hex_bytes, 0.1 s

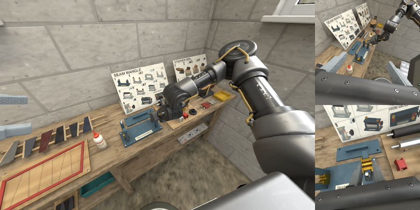R -19 455 446, -37 71 60, 85 0 53, 25. L -297 160 164, 60 51 62, 71 3 -71, 110. Base. Head -17 40. Camera 1378, 0 65 76, 100 0 0

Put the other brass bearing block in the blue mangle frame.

77480188A80081A808FF5800800800800800800000800800800800800
